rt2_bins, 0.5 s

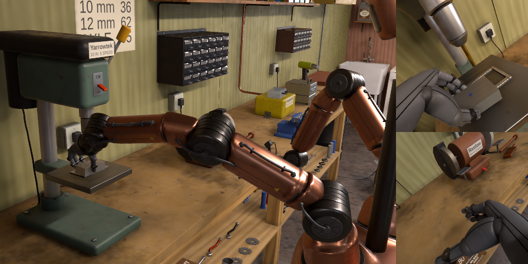R 541 -44 1007, 45 81 -38, 77 -57 -29, 81, tips 13 -10 103, 18 89 104, 3 90 105, -11 90 102. L 625 509 1135, 27 -28 -92, -93 -32 -17, 34, tips 12 -12 104, 17 -59 105, 3 -59 105, -11 -59 102. Camera -475 983 1605, 74 -60 -30, -62 -78 3

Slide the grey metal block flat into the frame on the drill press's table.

0 128 128 128 128 128 128 0 128 128 128 128 128 128 128 128 128 128 128 128 132 131 128 128 128 126 193 129 128 128 128 128 128 128 128 128 128 128 128
